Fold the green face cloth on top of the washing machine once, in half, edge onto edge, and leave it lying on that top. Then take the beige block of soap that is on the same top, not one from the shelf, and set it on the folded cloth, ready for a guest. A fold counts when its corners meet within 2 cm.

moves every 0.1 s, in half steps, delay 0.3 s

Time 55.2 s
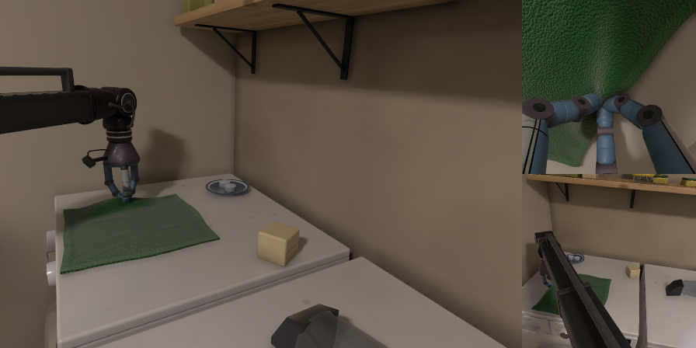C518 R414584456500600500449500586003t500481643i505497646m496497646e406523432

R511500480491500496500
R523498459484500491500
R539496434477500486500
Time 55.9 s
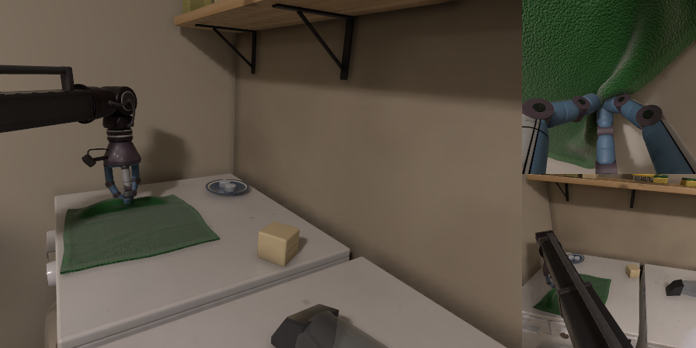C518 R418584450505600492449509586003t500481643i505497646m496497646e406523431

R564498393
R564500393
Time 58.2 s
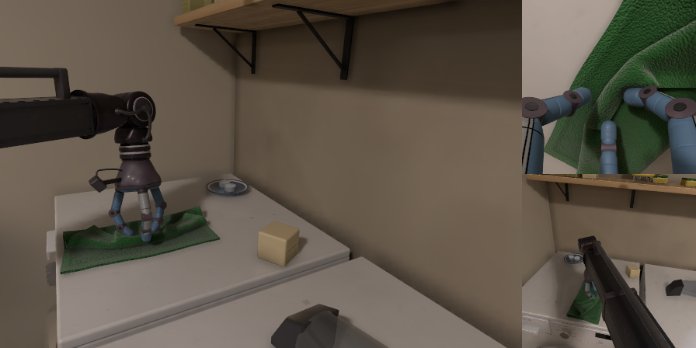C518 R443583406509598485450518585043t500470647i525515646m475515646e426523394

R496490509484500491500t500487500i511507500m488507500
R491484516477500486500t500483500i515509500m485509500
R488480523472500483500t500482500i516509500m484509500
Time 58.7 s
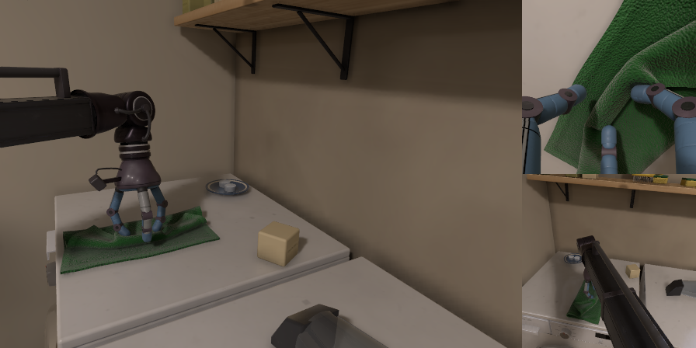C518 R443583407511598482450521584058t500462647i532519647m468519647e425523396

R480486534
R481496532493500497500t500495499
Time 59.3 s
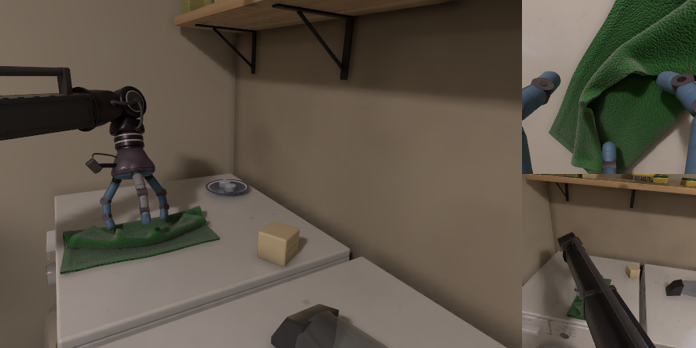C518 R440579413521591465454541579112t500435647i555532647m445532647e417523411

R512516477525500514500
R524510461516500509500
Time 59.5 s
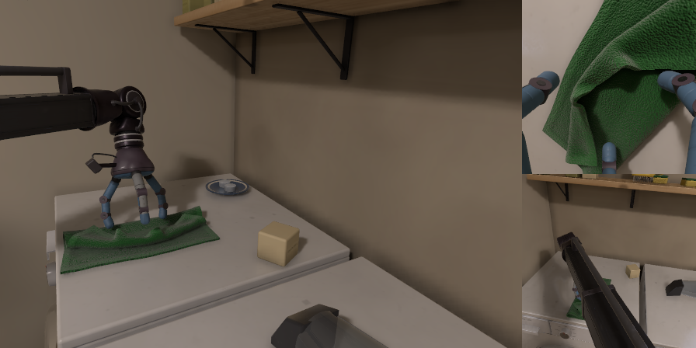C518 R439580415518593469452536580113t500435646i556532647m444533647e417522411

R531504448509500506500
R532502441505500503500t500499500i501501500m499500500
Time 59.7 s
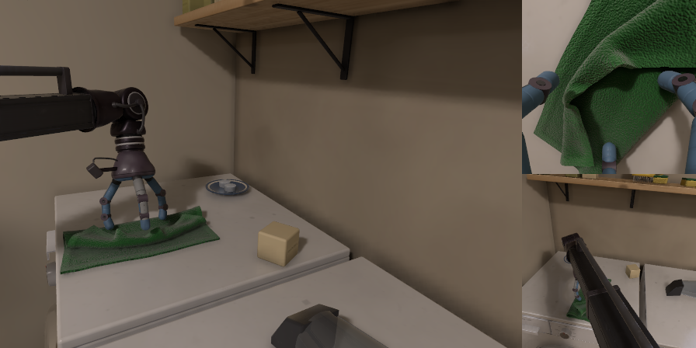C518 R439582415514596477451527583113t500435646i556532647m444533647e419522406

R536500439t500494500i506504500m494503500
R536500439t500489501i511506500m490506500
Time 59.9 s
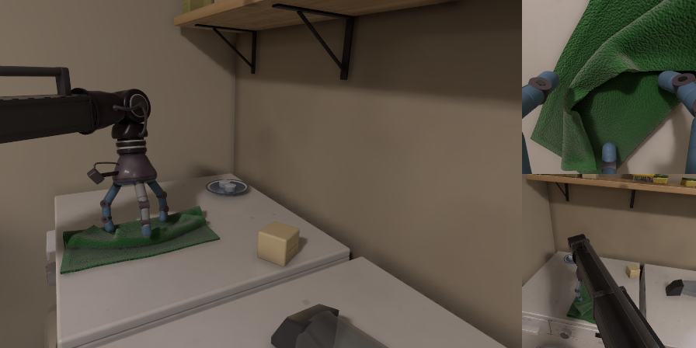C518 R440583412511598482450521584113t500435646i556532647m444533647e422523401

R536500439t500487501i514508500m486508500
R534500439
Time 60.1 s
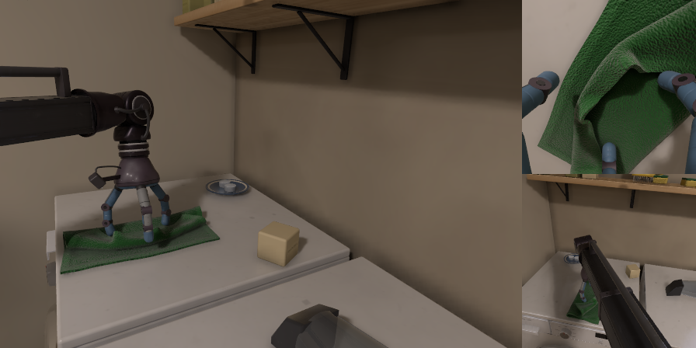C518 R442583408509598484450519584113t500435646i556532647m444533647e425523396

R518500444t500494499
R503500447
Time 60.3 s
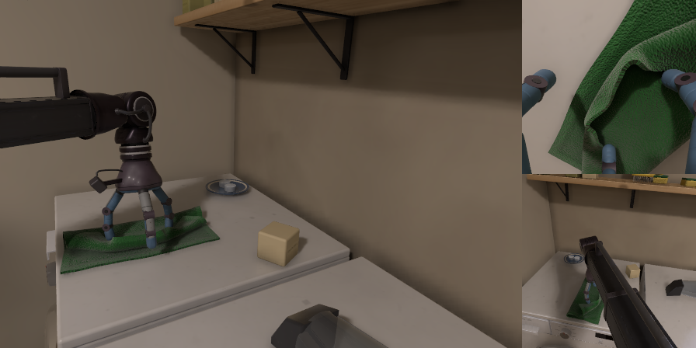C518 R445583403509598484450518585125t500429647i561535647m439535647e427523391

R479500449
R463500450t500499500
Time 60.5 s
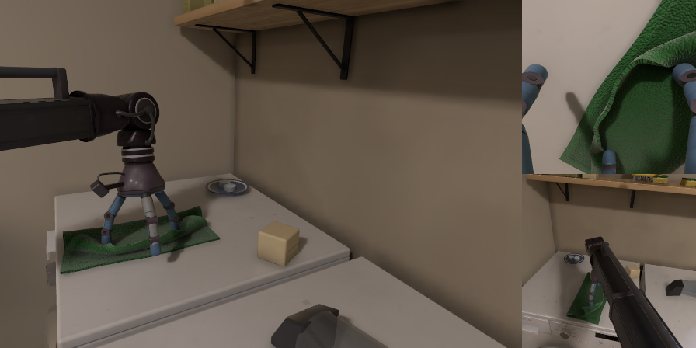C518 R448583399509598484450518585142t500421647i570540647m430541647e429523387

R454500449
R455500453
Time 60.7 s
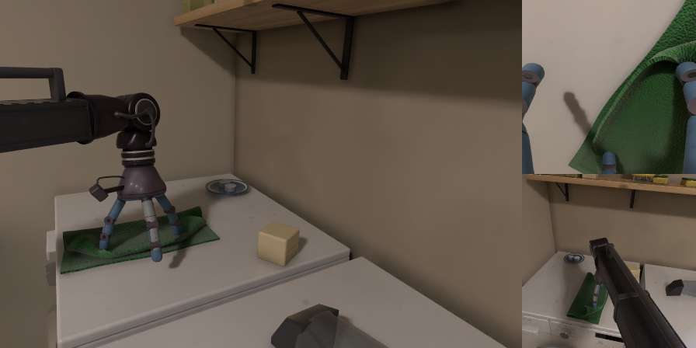C518 R449583395509598484450518585142t500420647i571541647m428541647e430523383

R467500465
hold
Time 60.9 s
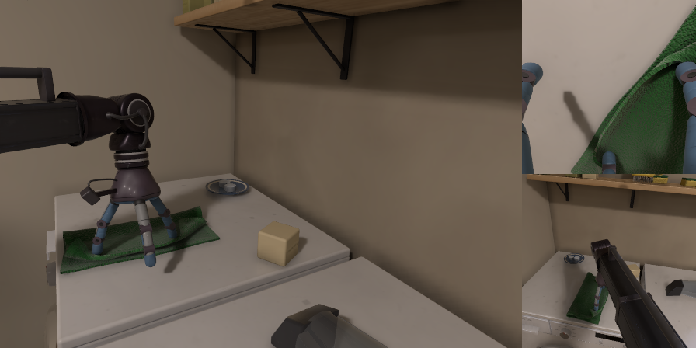C518 R447583390509598484450518585142t500418646i571541647m429541647e428523379

hold
hold
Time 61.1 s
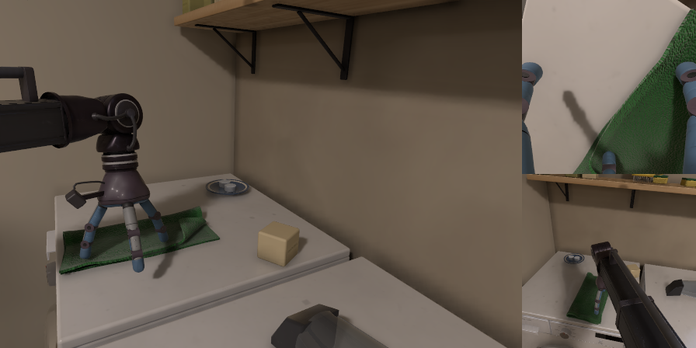C518 R444583387509598484450518585142t500418647i571541647m429541647e424523375

hold
hold
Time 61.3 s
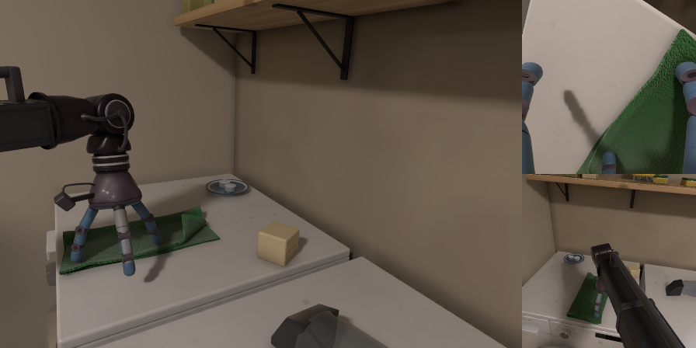C518 R441583384510598484450518585142t500418647i571541647m429541647e422523373

hold
hold
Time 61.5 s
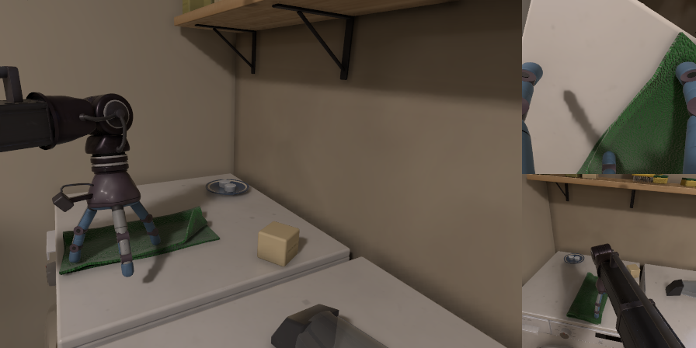C518 R441583384509598484450518585142t500418647i571541647m429541647e422523372

hold
R500494500e500494500
R500480500e500480500
R500460500e498464500
R500442500e498448502
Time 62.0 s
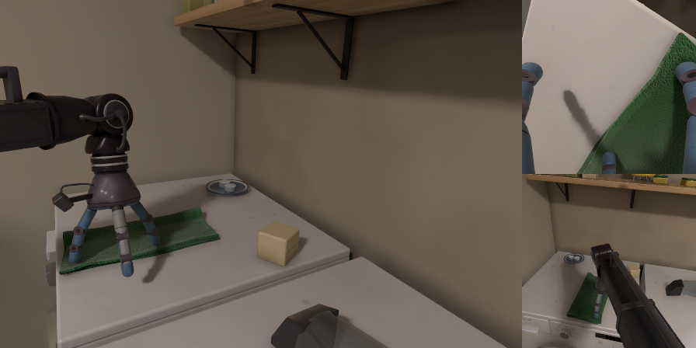C518 R441583384509598484450519585142t500418647i571541647m429541647e422523372

R500430500e496440503
R500428500e498438502
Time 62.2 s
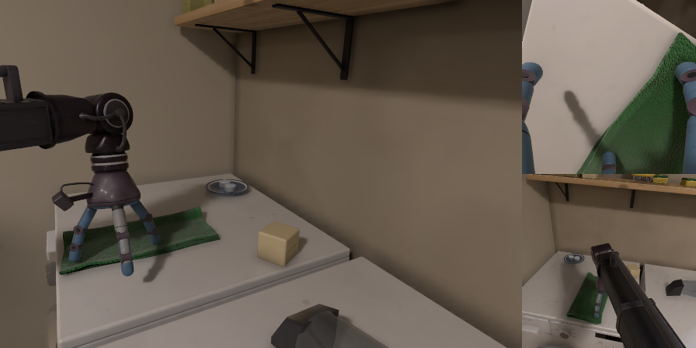C518 R441582384509598484450519585142t500418647i571541647m429541647e422522372

R500434500e500438498
R500450500e500450498
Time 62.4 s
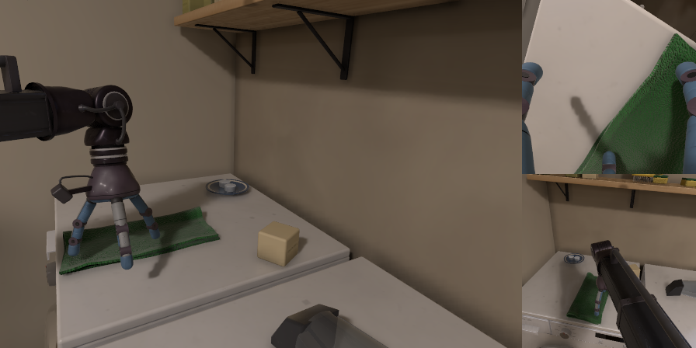C518 R441578384509598484450519585142t500418647i571541647m429541647e422518372

hold
hold
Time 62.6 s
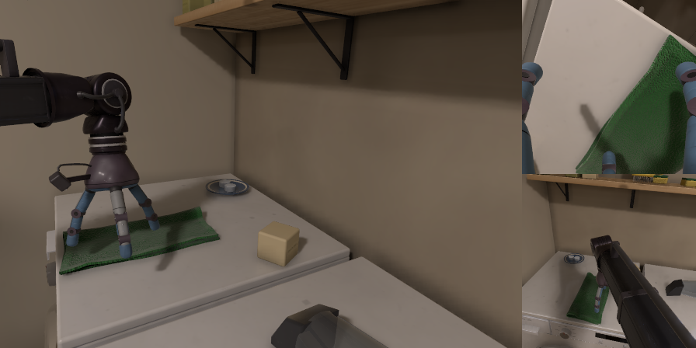C518 R441575384510598484450519584142t500418647i571541647m429541647e422513373

hold
hold
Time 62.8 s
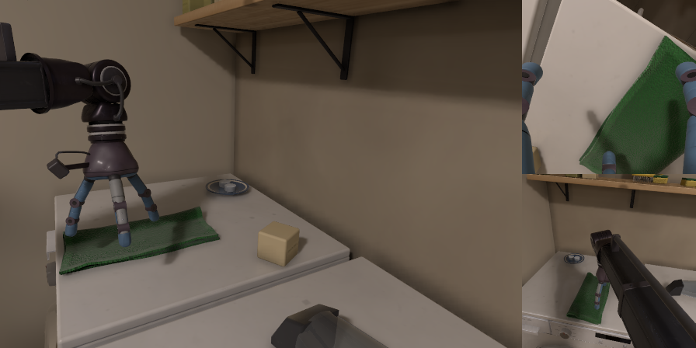C518 R441569384510598484450519585142t500418647i571541647m429541647e422508373

R527500505502494502500t500502500i498499500m502498500
R559502512503488504500t500508500i493496500m507496500
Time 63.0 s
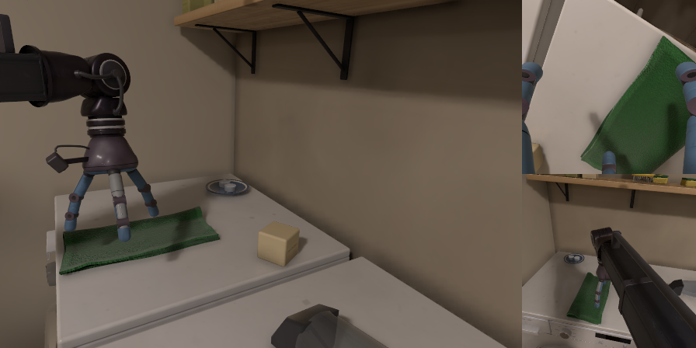C518 R441567384509598484450519585142t500418647i571541647m429541647e422507372

R601502520505482507500t500512500i490494500m510494500
R629502528506476509500t500511500i491495499m509495499
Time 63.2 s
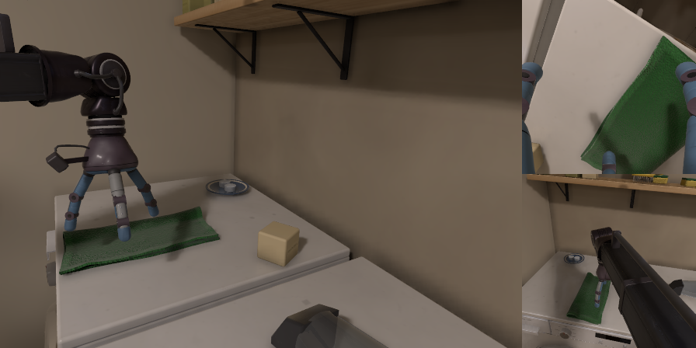C518 R441567384509598484450519585142t500418647i571541647m429541647e422507372

R648502532508472509500t500508500i491495499m508495499
R654502533508470509500t500506499i491495499m509495499
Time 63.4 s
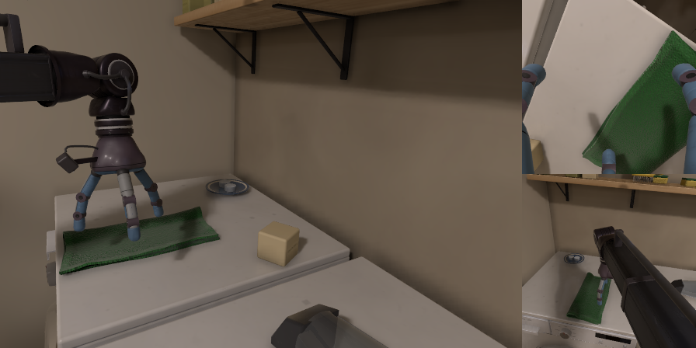C518 R446567385509598485447517583137t500423647i567538647m434538647e425507373

R657502535508470509500t500505500i491495500m509495500
R658502533507470507500t500505500i495497500m504498500
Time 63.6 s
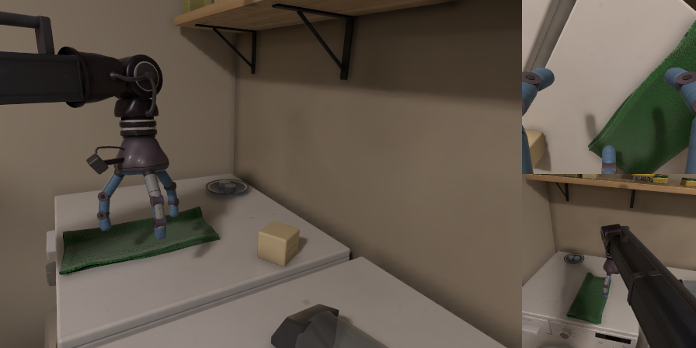C518 R456568387507599487441514579123t500431647i560535647m440535647e434507374

R659502535509470506500t500506500i497498500m503498500
R658502533509470506500t500505501i488493500m512493500
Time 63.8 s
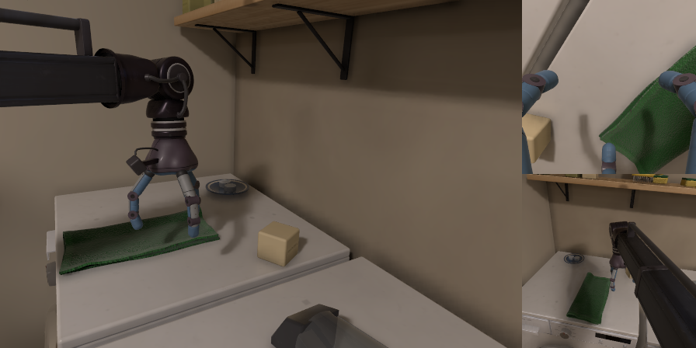C518 R468568390505599490434511575112t500435647i555532646m445532646e446507376

R652502532509470506500t500498500i499499500m502499500
R641502530509472506500t500501500i501501500
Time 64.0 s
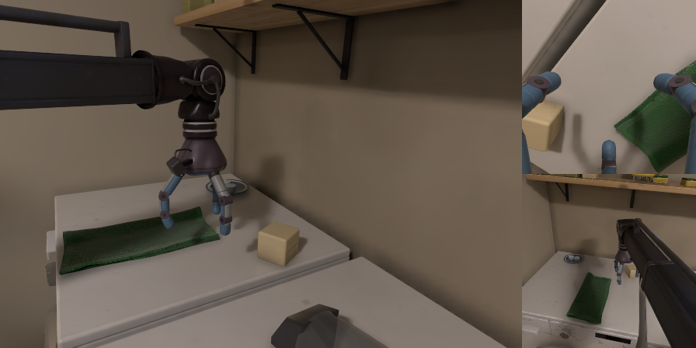C518 R480568393504600492428508569105t500438647i552530647m448530647e458507378

R618500526507476505500
R593500520507482503500
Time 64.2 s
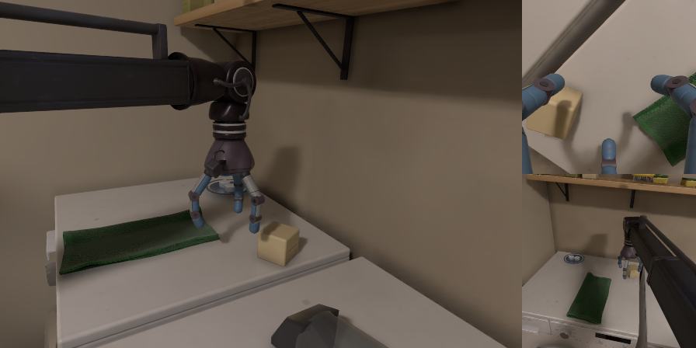C518 R492568395502600495423505563095t500441647i546527647m453527647e471507380

R559500512504488501500
R532500507t500501500
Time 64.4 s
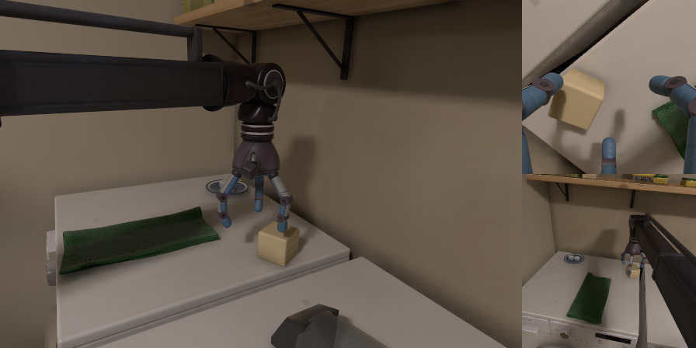C518 R504568398501600498418502557099t500440647i549528647m451528647e483507381

hold
hold
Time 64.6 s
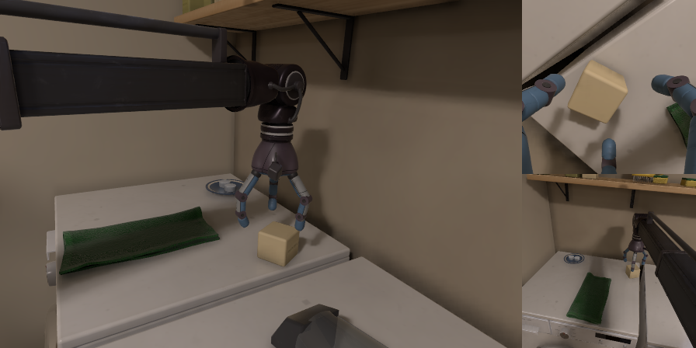C518 R511568399500600499415500553100t500441647i550529647m450529647e491507383

hold
hold
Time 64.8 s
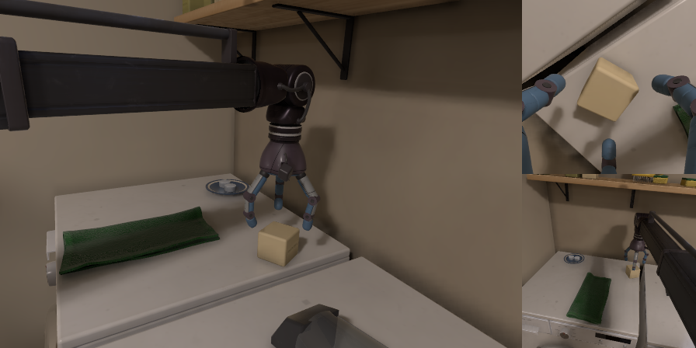C518 R513568400500600500414500552100t500442647i550529647m450529647e495507383

R504500501
R509500503
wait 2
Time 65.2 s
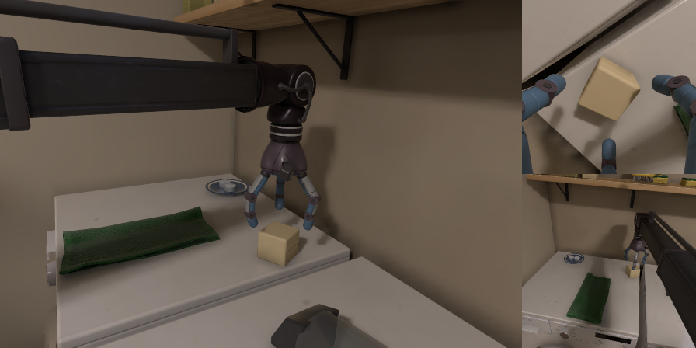C518 R513568400500600500414500551099t500442647i550529647m450529647e495507383

hold
hold
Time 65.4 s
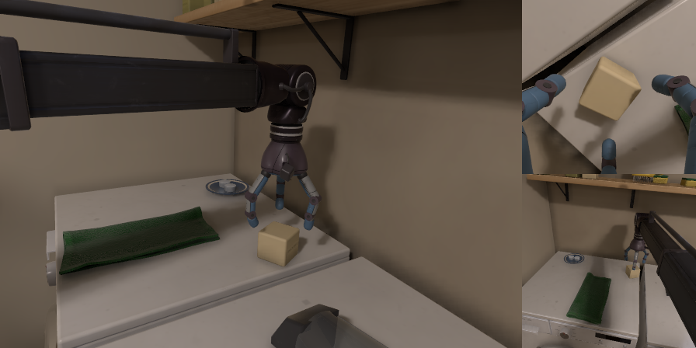C518 R514568400500600500414500551099t500442647i550529647m450529647e496507383

hold
R500510500e498510500
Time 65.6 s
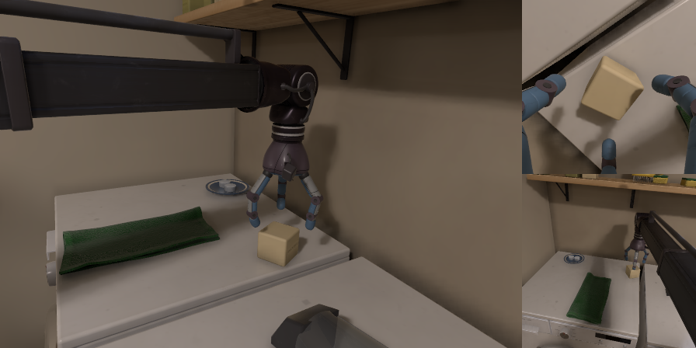C518 R514568400500600500414500551099t500442647i550529647m450529647e496507383

R500526500e498526500
R500546500e498542500
R500560500e498554500
R500566500e498560500
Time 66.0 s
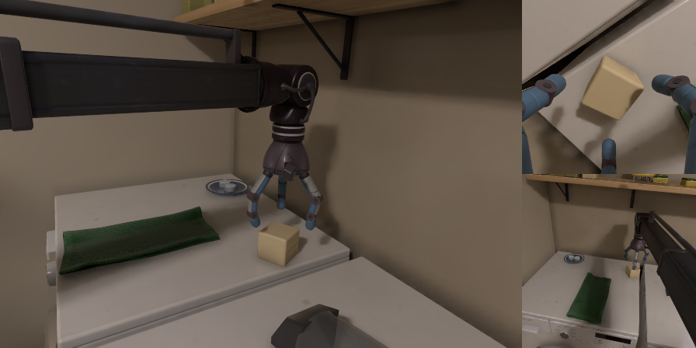C518 R514569400500600500414500551099t500442647i550529647m450529647e496507383

R500562500e498562500
R500548500e498548500
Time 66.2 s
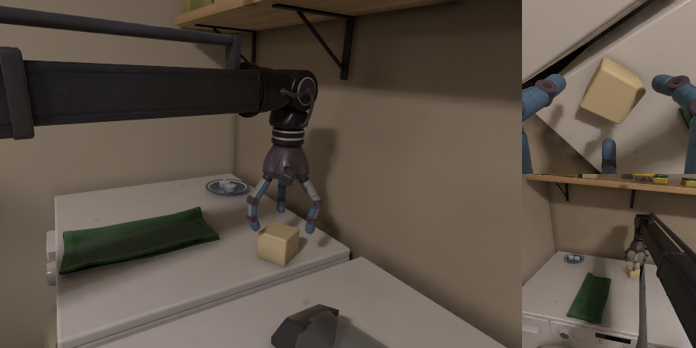C518 R514571400500600500414500551099t500442647i550529647m450529647e496510383

hold
hold
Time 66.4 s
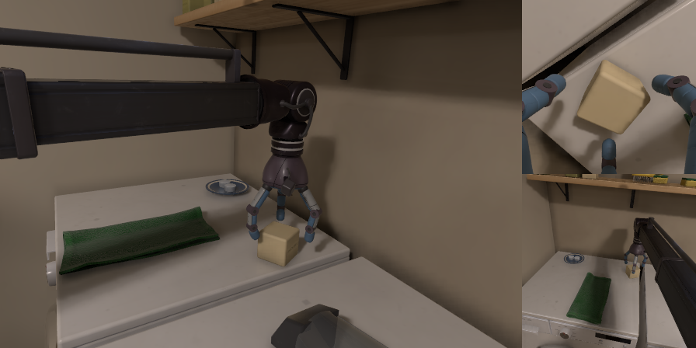C518 R514575400500600500414500551099t500442647i550529647m450529647e496515383

hold
hold
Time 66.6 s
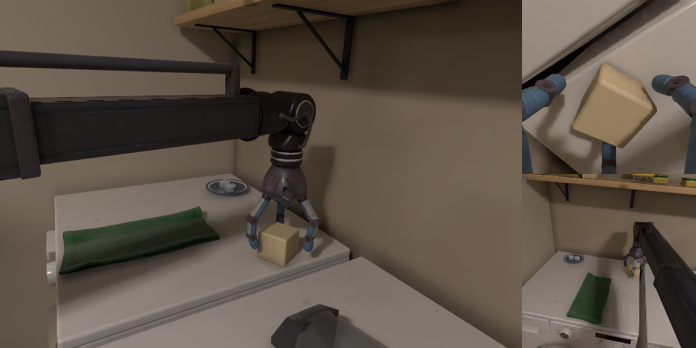C518 R514581400500600500414500551099t500442647i550529647m450529647e496519383

Rt500502500i498499500m501499500
Rt500507500i494496500m506496500
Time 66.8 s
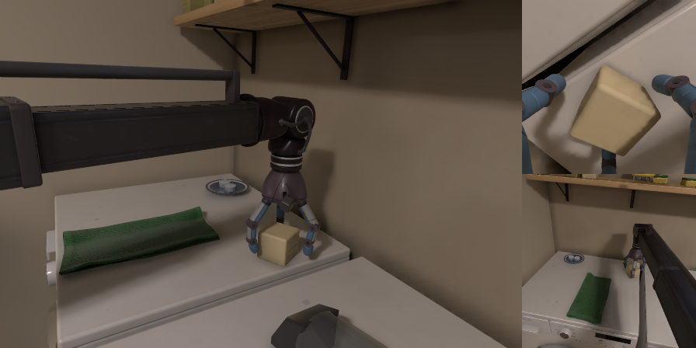C518 R515582400500600500414500551099t500442647i550529647m450529647e496521383

Rt500512500i489494500m510494500
Ri489494500m511494500
Rt500507500i490494500m511494500
Rt500507500i490494500m511494500
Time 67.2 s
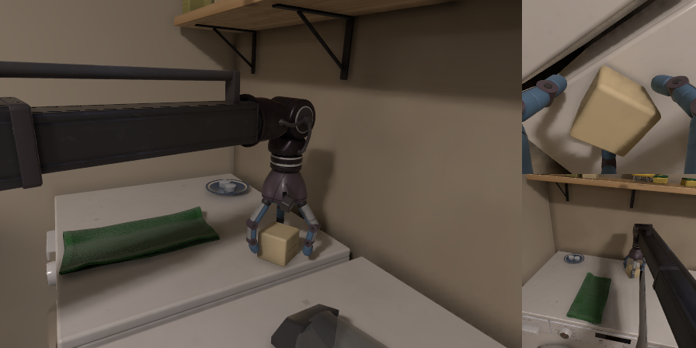C518 R514582400500600500414500551095t500444647i548528647m452528647e496521383

Rt500511500i501500500m503498500
Rt500509500i499500500m501500500
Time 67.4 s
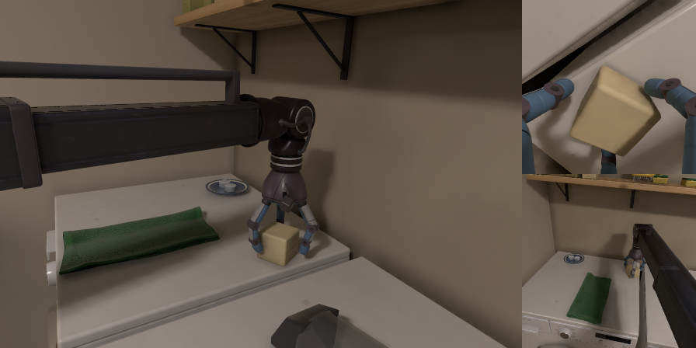C518 R515582400500600500414500551079t500452647i541524647m458524647e496521383

Rt500501499i493498499m506498499
Rt500503498i485493497m514494497
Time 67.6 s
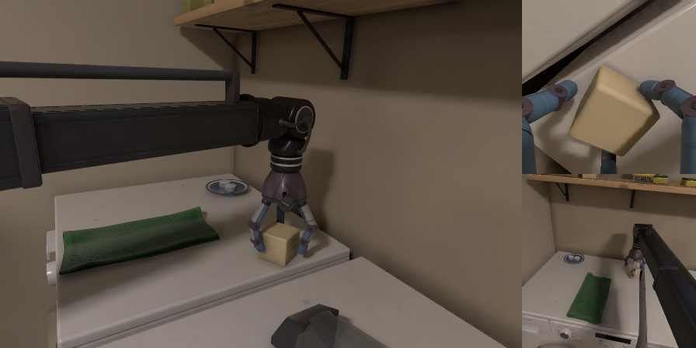C518 R514582400500600500414500551072t500455647i538521647m462521647e496521383

Rt500510496i477488493m522489493
Rt500512497i477488493m523489493
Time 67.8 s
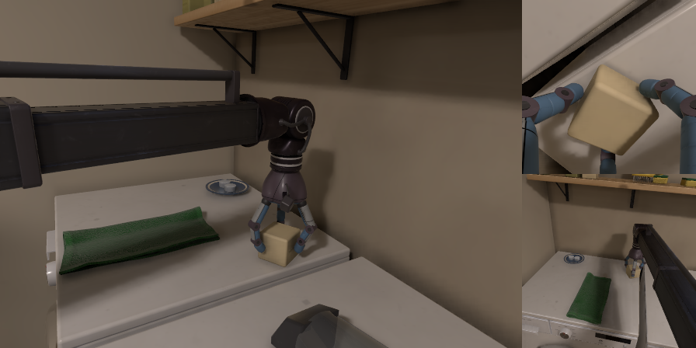C518 R514582400500600500414500551068t500463647i540521647m462520647e496521383

Ri477490493
hold
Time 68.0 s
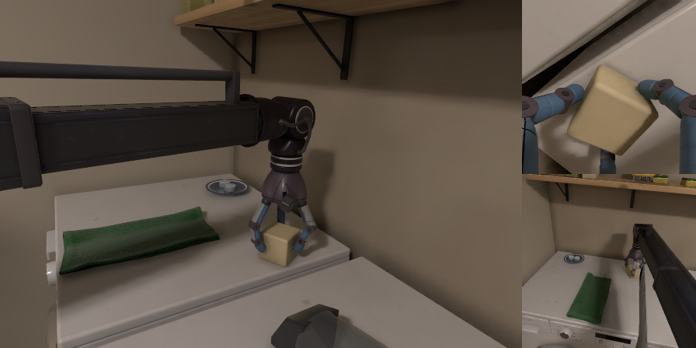C518 R514582400500600500414500551065t500463646i538519647m463519647e496521383

Rt500510497
Ri477491494
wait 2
R500496500
R500484500e498486500
R500468500e498468500
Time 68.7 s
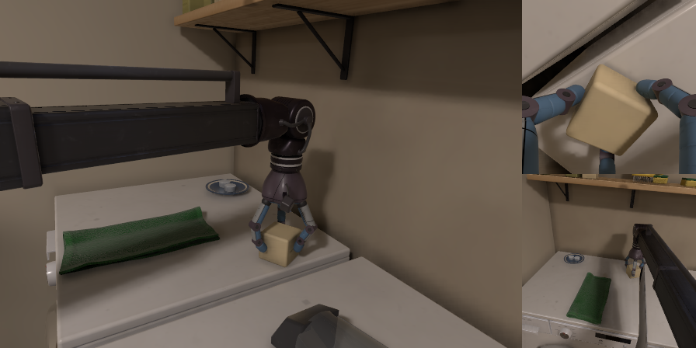C518 R515582400500600500414500551063t500464646i537518646m463518646e496521383

R498450500e498454500
R498442500e498444500
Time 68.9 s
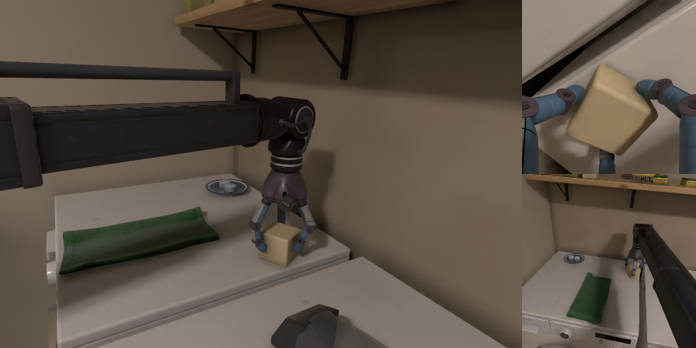C518 R515582400500600500414500551063t500464646i537518646m463518646e496521383

R498446500e498448500
R500462500i477492493m523492493
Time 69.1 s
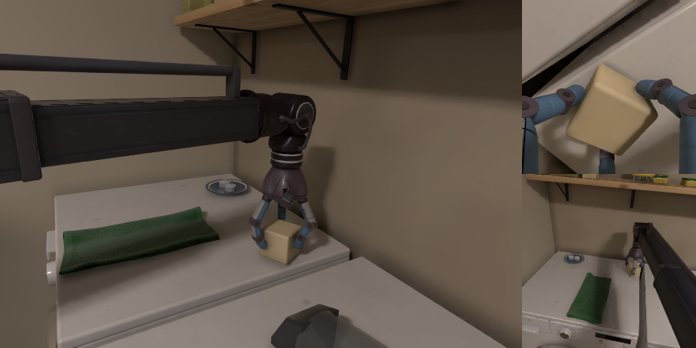C518 R515580401500600500414500551063t500464646i537518646m463518646e496519383

hold
hold
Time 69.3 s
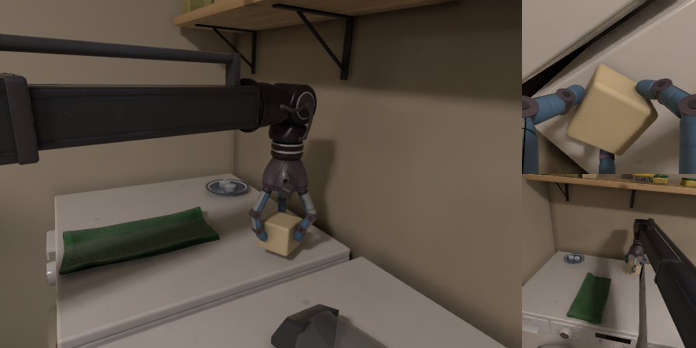C518 R514575401500600500414500551063t500464646i537518646m463518646e496515383

hold
hold
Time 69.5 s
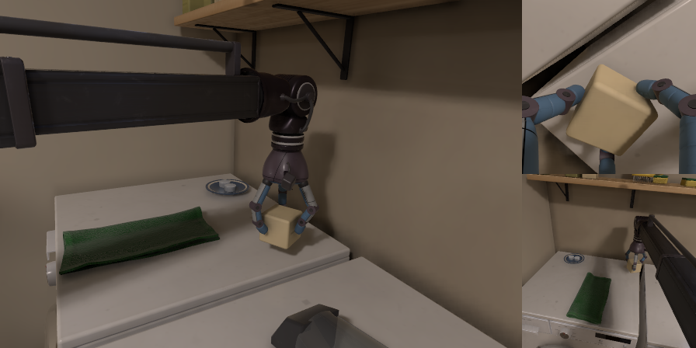C518 R514572401500600500414500551063t500464645i537519646m463518646e496511383

R474498503500506500500
R446500506500510500500
R411498512500518500500
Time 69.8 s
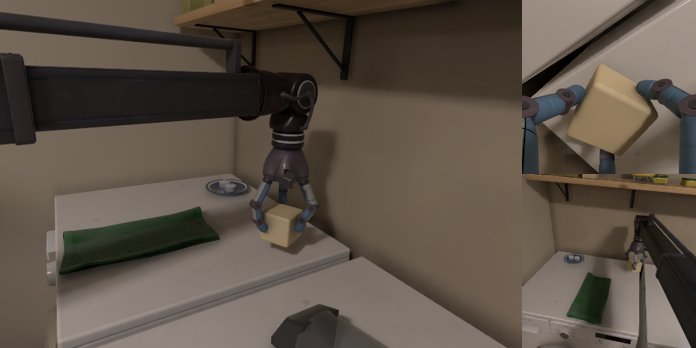C518 R515572401500600500414500551063t500464645i537519646m463518646e496510383

R387498514500522500500
R373498517500524500500
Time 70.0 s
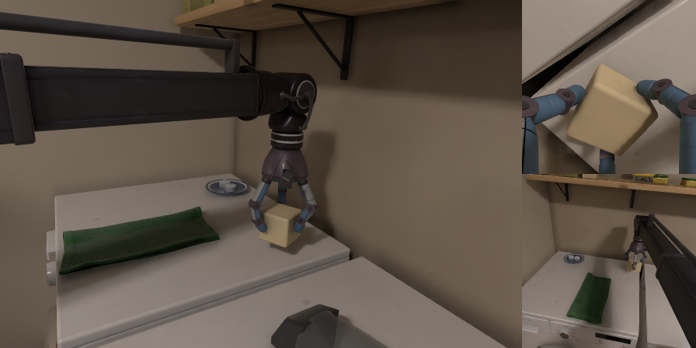C518 R513572401500600500415500553063t500464645i537519646m463518646e496510383

R367500518500526500500
R365500518500526500500
